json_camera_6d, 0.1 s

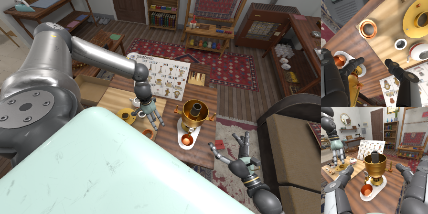R 282 152 566, -33 -75 57, 94 -29 17, 103, tips 0 -61 145, 23 102 130, 0 60 147, -23 102 129. L -62 49 758, 7 54 84, -58 -66 47, 49, tips 0 34 145, 23 -100 131, 0 -33 147, -23 -102 129. Base. Head 35 58. Camera 871, 0 -53 -85
{"right": {"position": [0.282, 0.152, 0.566], "rotation": [-0.036, -0.595, -0.803, 0.942, -0.289, 0.172], "gripper": 0.103, "thumb": [0.000, -0.061, 0.145], "index": [0.023, 0.102, 0.130], "middle": [0.000, 0.060, 0.147], "ring": [-0.023, 0.102, 0.129]}, "left": {"position": [-0.062, 0.049, 0.758], "rotation": [-0.811, 0.520, -0.266, -0.581, -0.665, 0.470], "gripper": 0.049, "thumb": [0.000, 0.034, 0.145], "index": [0.023, -0.100, 0.131], "middle": [0.000, -0.033, 0.147], "ring": [-0.023, -0.102, 0.129]}, "base": [0.000, 0.000, 0.000], "head": [0.610, 1.013]}

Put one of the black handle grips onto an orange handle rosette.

{"right": {"position": [0.282, 0.152, 0.566], "rotation": [-0.035, -0.595, -0.803, 0.942, -0.288, 0.172], "gripper": 0.104, "thumb": [0.000, -0.061, 0.145], "index": [0.023, 0.102, 0.130], "middle": [0.000, 0.060, 0.146], "ring": [-0.023, 0.103, 0.129]}, "left": {"position": [-0.117, 0.042, 0.781], "rotation": [-0.893, 0.405, -0.196, -0.447, -0.740, 0.502], "gripper": 0.050, "thumb": [0.000, 0.034, 0.145], "index": [0.023, -0.103, 0.128], "middle": [0.000, -0.032, 0.147], "ring": [-0.023, -0.102, 0.130]}, "base": [0.000, 0.000, 0.000], "head": [0.610, 1.013]}
